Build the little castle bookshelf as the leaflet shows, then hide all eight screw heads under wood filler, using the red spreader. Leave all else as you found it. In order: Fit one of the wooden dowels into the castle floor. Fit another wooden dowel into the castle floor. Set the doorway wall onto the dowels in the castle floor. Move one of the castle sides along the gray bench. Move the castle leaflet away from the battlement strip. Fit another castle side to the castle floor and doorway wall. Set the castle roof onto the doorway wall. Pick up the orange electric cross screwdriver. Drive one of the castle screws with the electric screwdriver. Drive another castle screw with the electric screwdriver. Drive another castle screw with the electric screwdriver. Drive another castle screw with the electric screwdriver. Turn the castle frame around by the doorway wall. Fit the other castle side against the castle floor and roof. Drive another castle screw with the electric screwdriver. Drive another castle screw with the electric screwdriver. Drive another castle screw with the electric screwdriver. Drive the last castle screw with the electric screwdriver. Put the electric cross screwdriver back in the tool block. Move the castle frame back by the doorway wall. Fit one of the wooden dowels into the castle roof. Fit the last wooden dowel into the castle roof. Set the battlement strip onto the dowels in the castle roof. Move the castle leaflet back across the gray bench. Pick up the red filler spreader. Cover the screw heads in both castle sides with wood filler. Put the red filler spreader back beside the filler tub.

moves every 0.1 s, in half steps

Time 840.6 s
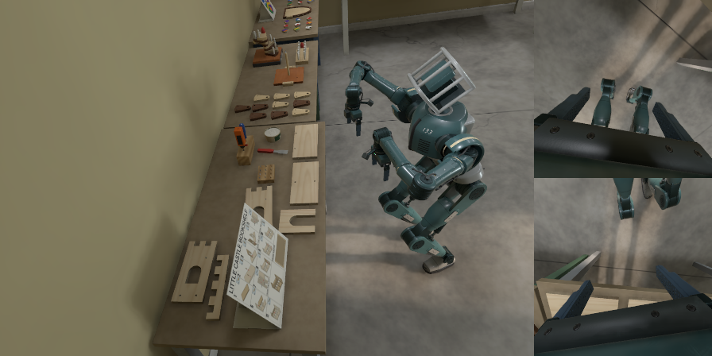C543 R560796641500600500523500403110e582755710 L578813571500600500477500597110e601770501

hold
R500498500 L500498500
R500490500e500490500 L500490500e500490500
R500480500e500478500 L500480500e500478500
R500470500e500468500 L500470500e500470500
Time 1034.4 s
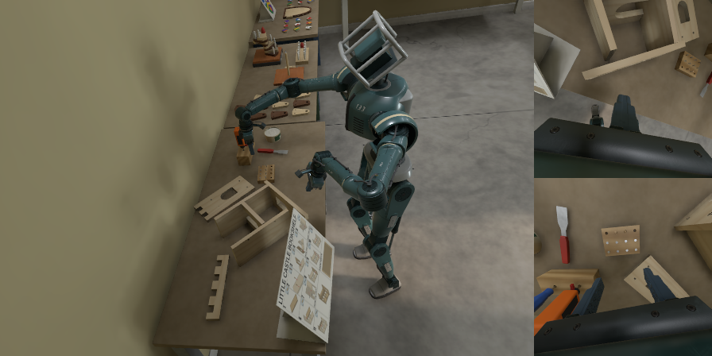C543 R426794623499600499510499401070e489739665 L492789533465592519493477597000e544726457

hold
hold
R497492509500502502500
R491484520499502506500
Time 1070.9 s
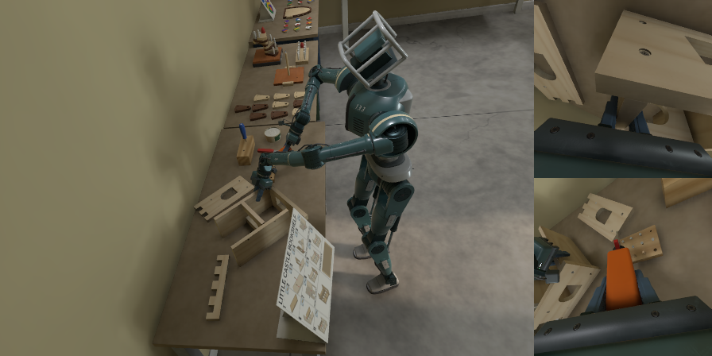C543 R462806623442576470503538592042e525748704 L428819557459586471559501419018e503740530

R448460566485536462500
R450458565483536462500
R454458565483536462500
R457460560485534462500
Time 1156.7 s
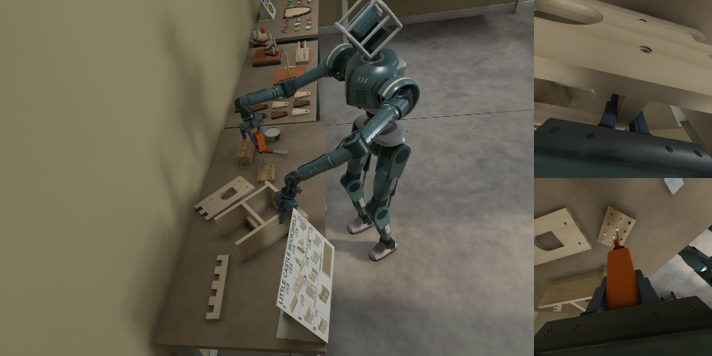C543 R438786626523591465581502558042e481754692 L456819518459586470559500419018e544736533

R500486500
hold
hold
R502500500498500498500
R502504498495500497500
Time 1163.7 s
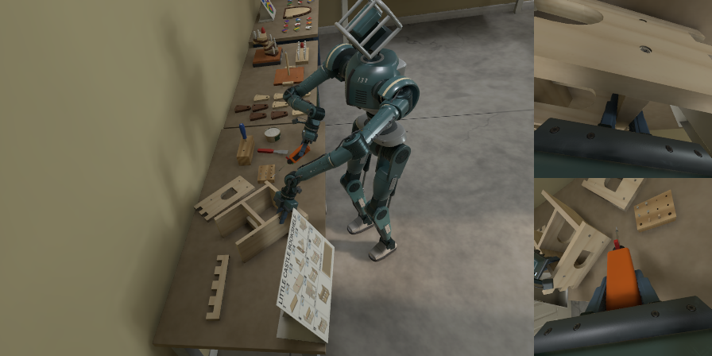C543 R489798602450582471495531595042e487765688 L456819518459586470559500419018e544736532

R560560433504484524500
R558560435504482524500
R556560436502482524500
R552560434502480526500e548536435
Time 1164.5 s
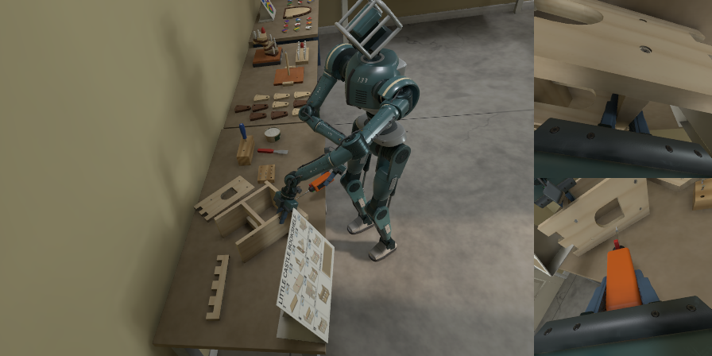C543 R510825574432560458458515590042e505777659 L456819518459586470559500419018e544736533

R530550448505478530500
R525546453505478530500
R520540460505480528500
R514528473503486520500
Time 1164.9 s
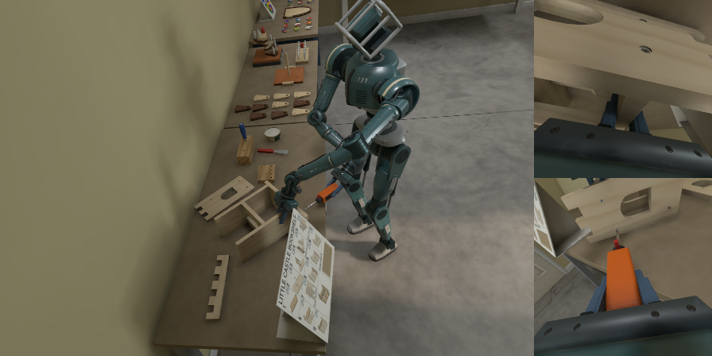C543 R516835565428547449443501582042e515779649 L456819518459586470559500419018e544736533

R508516485502492512500e525512492
R501508494501496506500
hold
hold
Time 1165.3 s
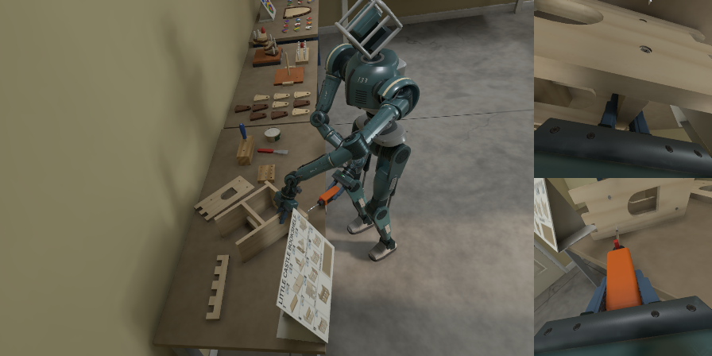C543 R516836563428545448441499581042e518781648 L456819518459586470559500419018e544736533

R500498502498500502500
hold
hold
R498498498
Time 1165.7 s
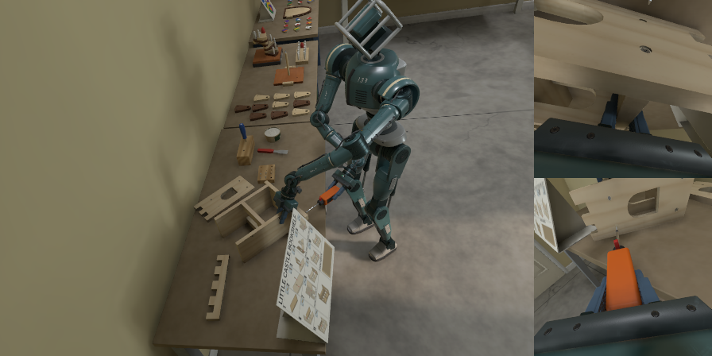C543 R516836563427544447441499581042e518781648 L456819518459586470559500419018e544736533

R495500497
R491500493
R489500494
R491498493
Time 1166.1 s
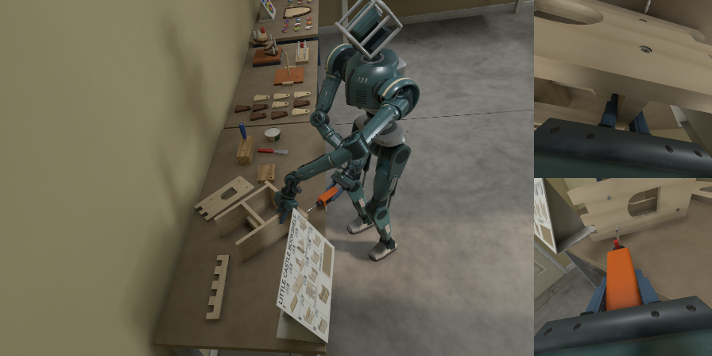C543 R514837562427544447441499581042e518781648 L456819518459586470559500419018e544736533

R493498495
hold
hold
hold
R498498500
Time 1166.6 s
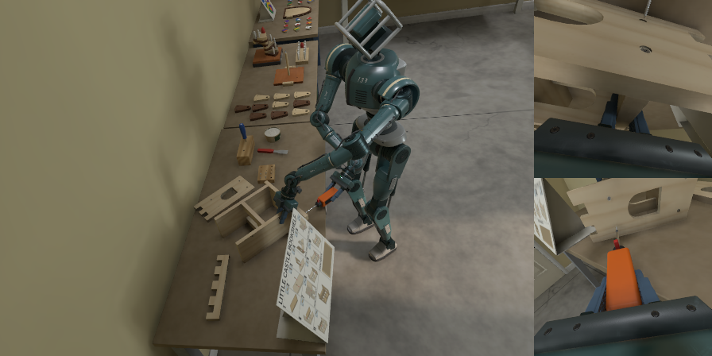C543 R514837562427544447441499581042e518780648 L456819518459586470559500419018e544736533

R498498498
R493498495
R493498493
R493500495
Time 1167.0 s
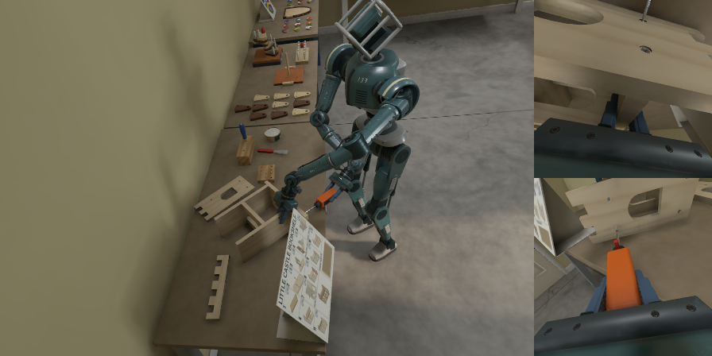C543 R512837560427544447441499581042e518780647 L456819518459586470559500419018e544736533

R495500497
hold
hold
hold
R498498498
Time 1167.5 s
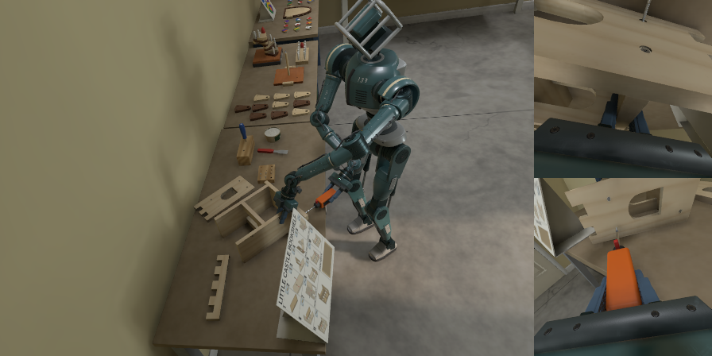C543 R511837560427544447441499581042e518780647 L456819518459586470559500419018e544736533

R491498495
R486498490 L500498502
R486498488 L500500502
R488496490 L503500504
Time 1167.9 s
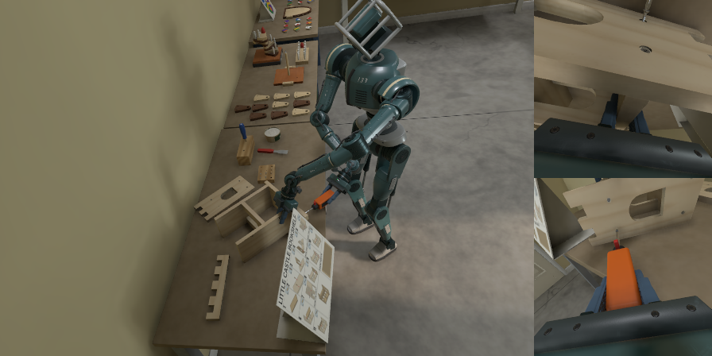C543 R509837558427544447441499581042e518779646 L456819518459586470559500419018e544736532

R488496492 L505502505
R486498492500500502500
R485498492 L507502507
hold
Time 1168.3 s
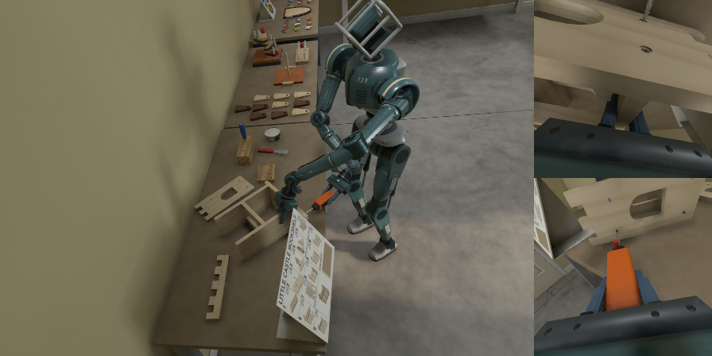C543 R509837558427544448441498581042e519779646 L456819518459586471559501419018e544736532

hold
hold
R485498494
hold
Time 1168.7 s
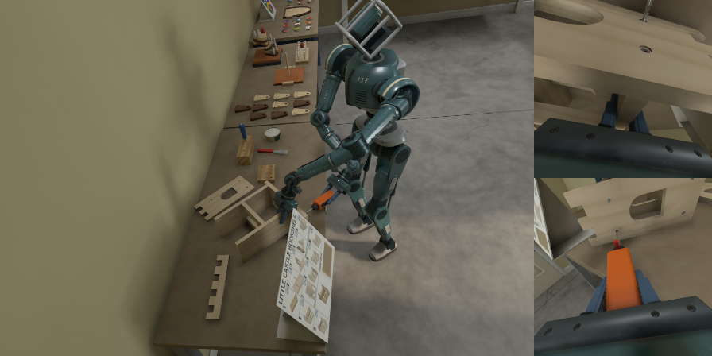C543 R509837558427544448441498581042e519779646 L456819518459586471559501419018e544736532

hold
hold
hold
R487498494
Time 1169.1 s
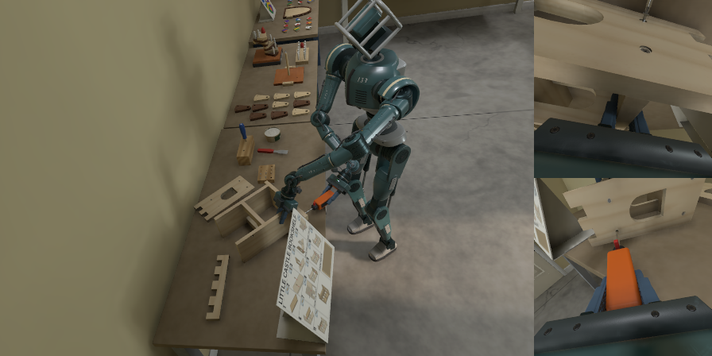C543 R508837557427544448441498581042e519779646 L456819518459586471559501419018e544736532

hold
hold
hold
R487498496
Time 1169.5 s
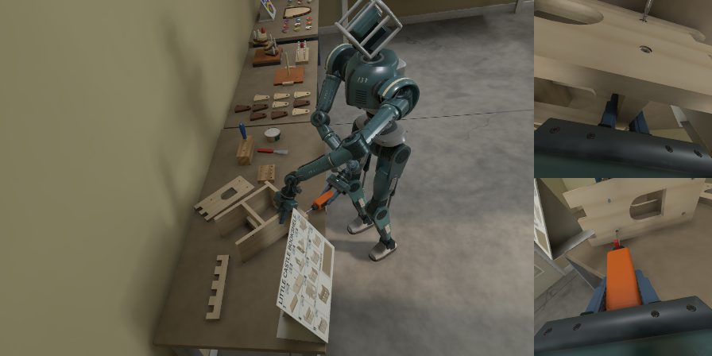C543 R508837557427544448441498581042e519779645 L456819518459586471559501419018e544736532

hold
hold
hold
R487498496
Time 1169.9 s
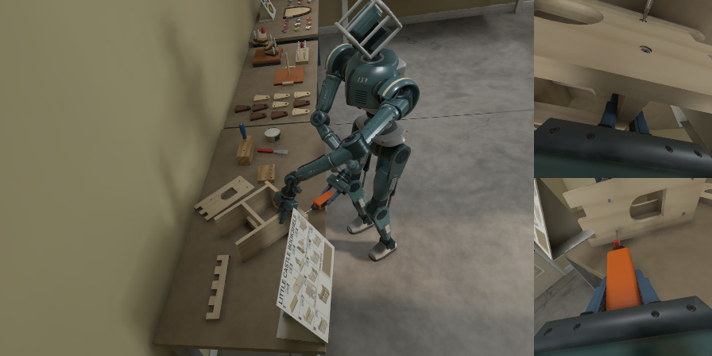C543 R508837557427544448441498581042e519779646 L456819518459586471559501419018e544736532

R487498494
hold
hold
hold
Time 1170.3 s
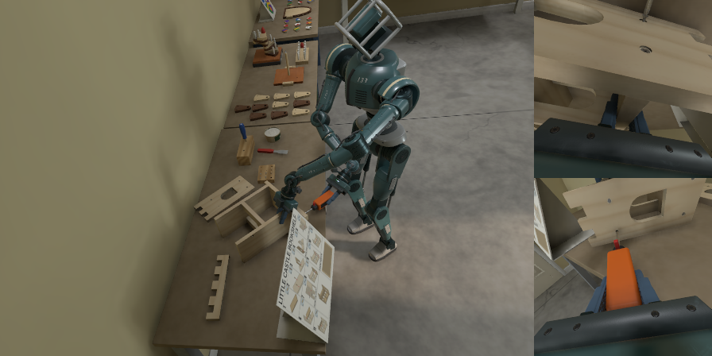C543 R508837557427544448441498581042e519779645 L456819518459586471559501419018e544736532

hold
R487498494
hold
hold
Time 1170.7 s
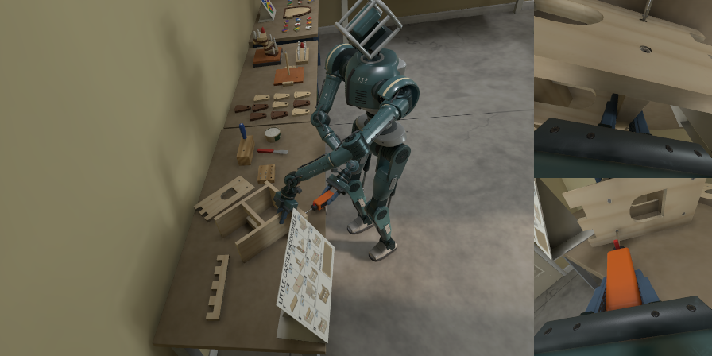C543 R508837557427544448441498581042e519779645 L456819518459586471559501419018e544736532

hold
hold
R487498494
hold
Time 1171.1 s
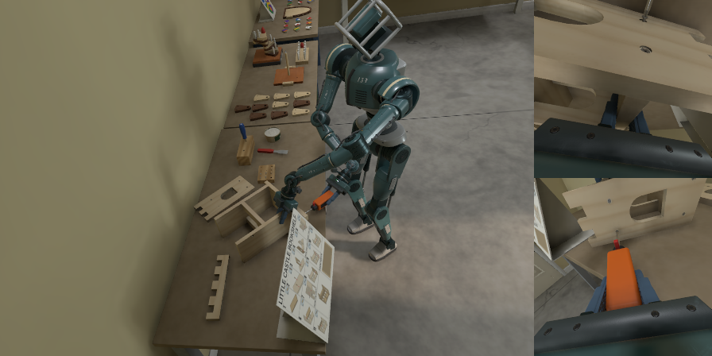C543 R508837557427544448441498581042e519779645 L456819518459586471559501419018e544736532

hold
hold
R487498494
hold
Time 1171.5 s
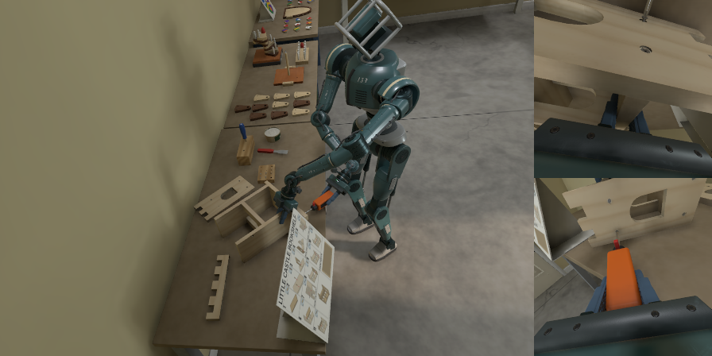C543 R508837557427544448441498581042e519779645 L456819518459586471559501419018e544736532

hold
hold
R485498494
hold
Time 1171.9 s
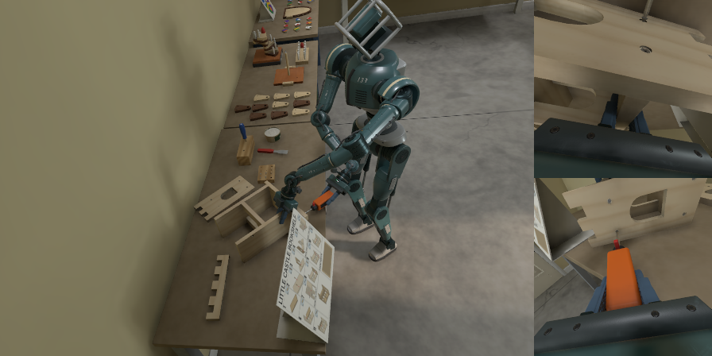C543 R508837557427544448441498581042e519779645 L456819518459586470559501419018e544736532

hold
hold
hold
hold
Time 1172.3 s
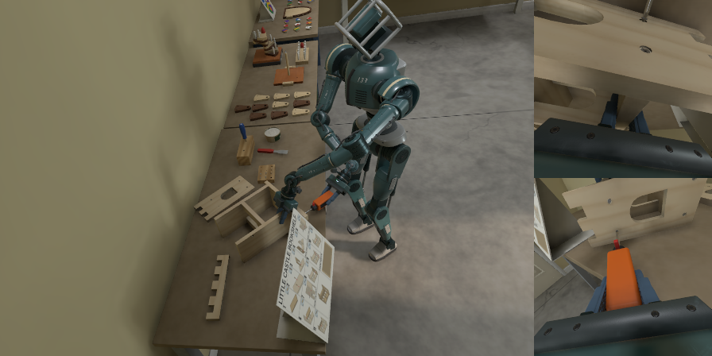C543 R507837557427544448441498581042e519779645 L456819518459586470559501419018e544736532

hold
hold
R485498494
hold
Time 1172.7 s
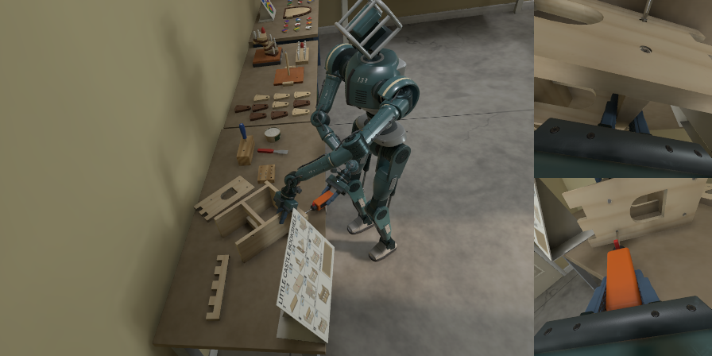C543 R507837557427544448441498581042e519779645 L456819518459586470559501419018e544736532

hold
hold
hold
hold
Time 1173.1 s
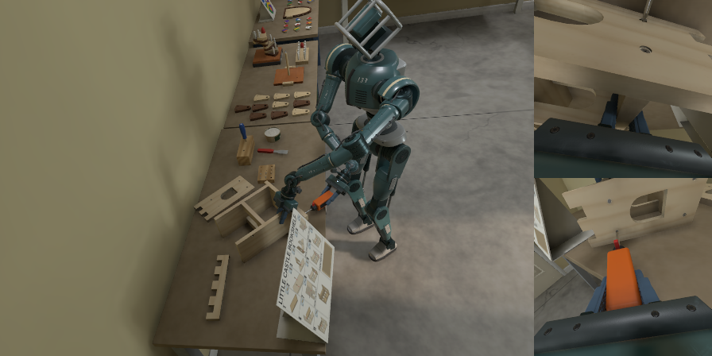C543 R507837557427544448441498581042e519779645 L456819518459586470559501419018e544736532

R485498494
hold
hold
R485498492
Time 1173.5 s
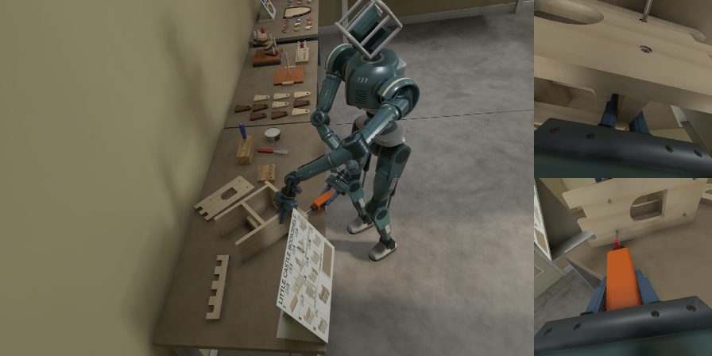C543 R507837557427544448441498581042e519779645 L456819518459586471559501419018e544736532

hold
hold
hold
hold
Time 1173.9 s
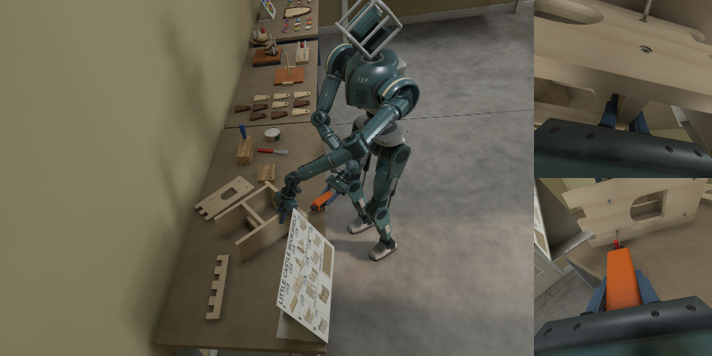C543 R507837556427544448441498581042e519779645 L456819518459586471559501419018e544736532

hold
hold
hold
R485498492
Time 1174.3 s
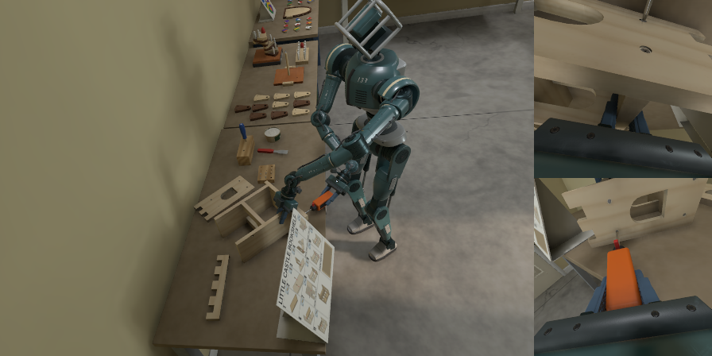C543 R507837556427544448441498581042e519779645 L456819518459586471559501419018e544736532

hold
hold
hold
hold
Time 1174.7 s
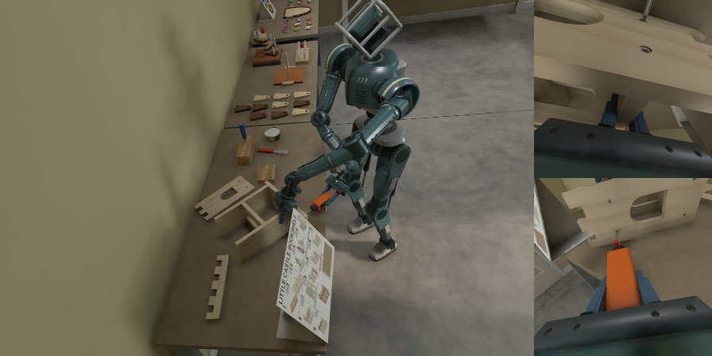C543 R507837556426544448442497581042e519779645 L456819518459586471559501419018e544736532

hold
R483498493
hold
hold
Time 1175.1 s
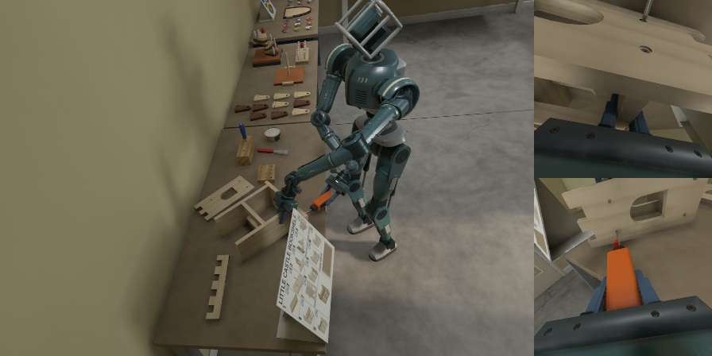C543 R507837556426544448442497581042e519779645 L456819518459586471559501419018e544736532

hold
hold
hold
hold
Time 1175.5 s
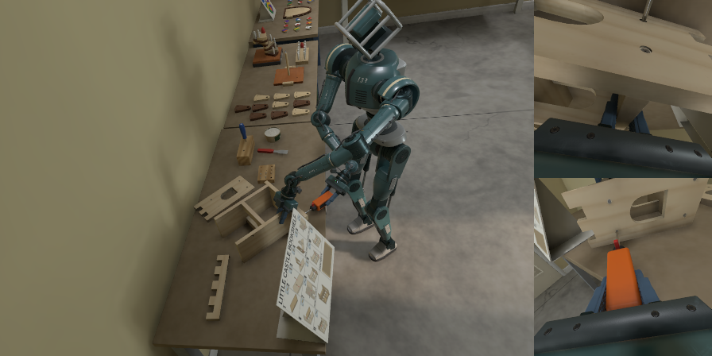C543 R507837556426544448442497581042e519778645 L456819518459586471559501419018e544736532

hold
R483498493
hold
hold
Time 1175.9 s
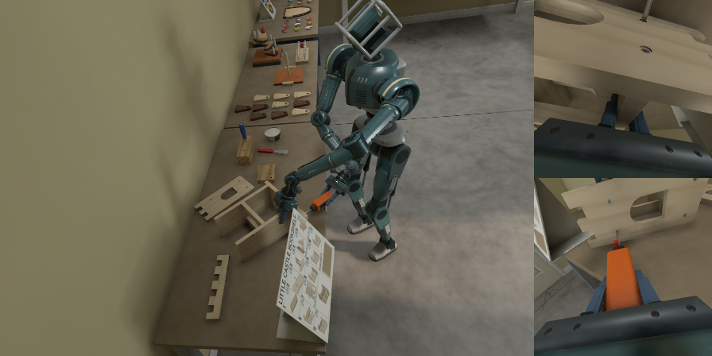C543 R507837556426544448441497581042e519778645 L456819518458586471559501419018e544736532

hold
hold
hold
hold
R485498494
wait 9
R485498492
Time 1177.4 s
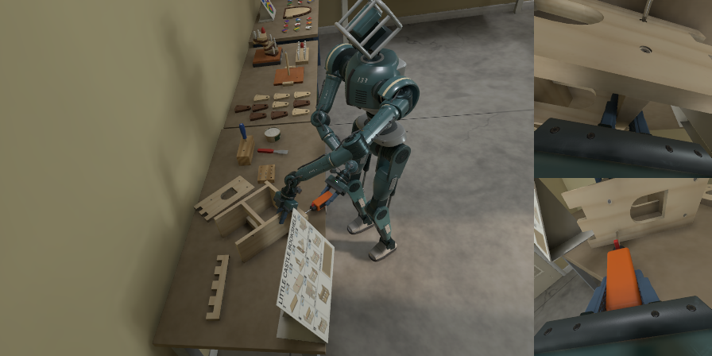C543 R506837556427544448441497581042e519778645 L456819518458586471559501419018e544736532

hold
hold
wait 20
R485498494
R487498496 L507502505
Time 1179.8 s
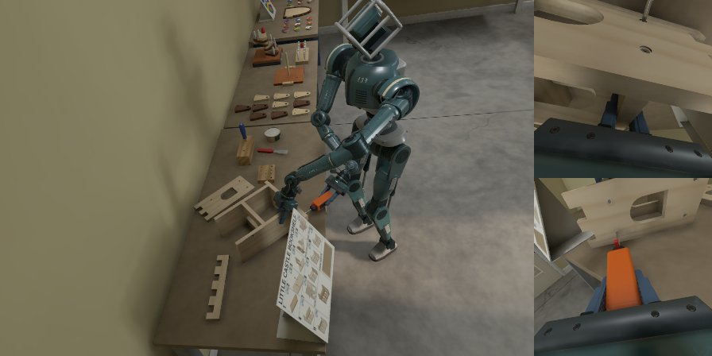C543 R506837556426544448441497581042e519778645 L456819518458586471559501419018e544736532

R492498499 L505500505
R496498503 L505500503
R505498507 L503500504
R514498512 L502498502
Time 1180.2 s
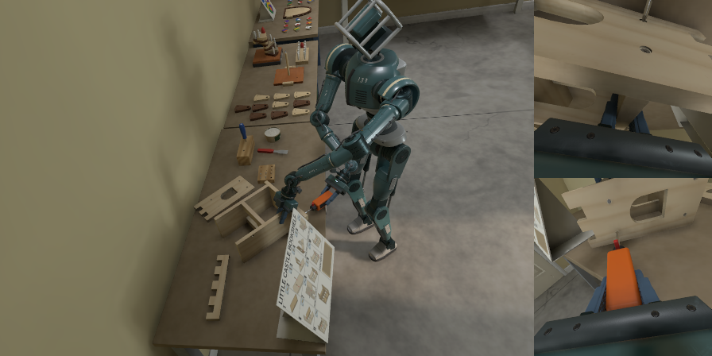C543 R507837557427544447441498581042e518779646 L456819518459586471559501419018e544736532

R518498513
R516500511
R509500507
hold
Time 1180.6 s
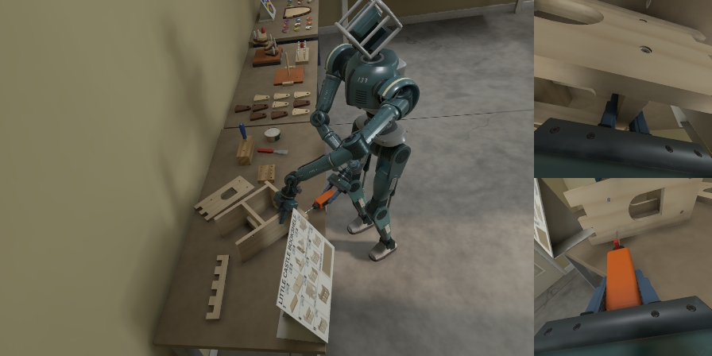C543 R510837559427544448441498581042e518780647 L456819518459586471559501419018e544736532

hold
L500498502500500500527
hold
hold
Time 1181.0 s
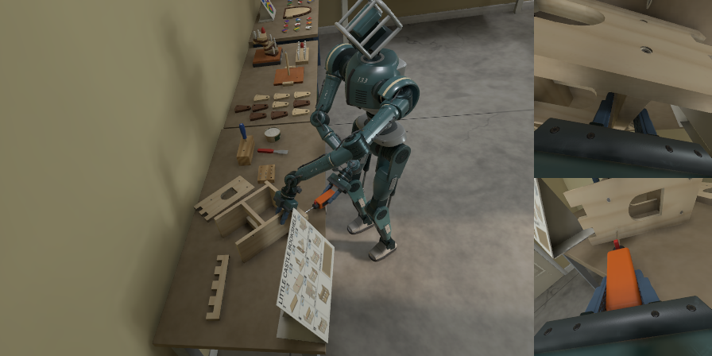C543 R510837559427544448441498581042e518780647 L456819518458586471559501419037e544736532

hold
hold
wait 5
L500502500
hold
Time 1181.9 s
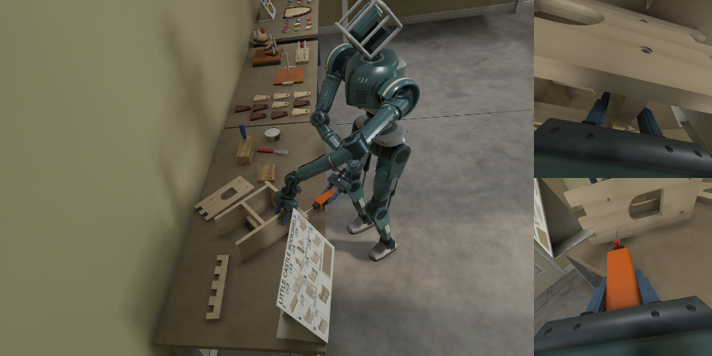C543 R510837559427544448441498581042e518780647 L456819518459586471559501419045e544736532

hold
hold
R515496514 L500484500
R521494529 L500466500e501472494
R495488543 L502438500
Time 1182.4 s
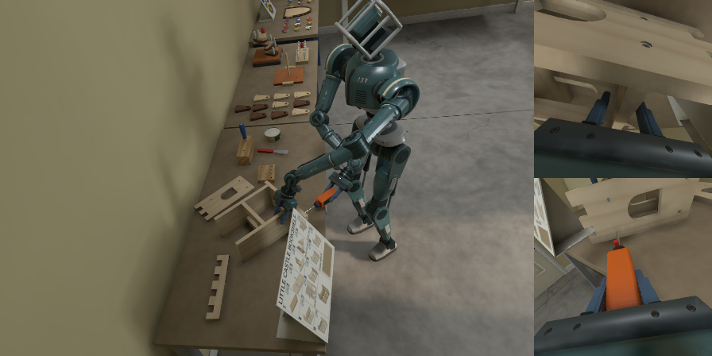C543 R512836562427544448441498581042e517780648 L456816518458586471559501419045e545734532

R461478557 L504420499502498500505
R451466571e427480557 L508418499504492501500
R461460580e430476563 L514428500506484501500
R468458585e436476568 L524442498511476504500
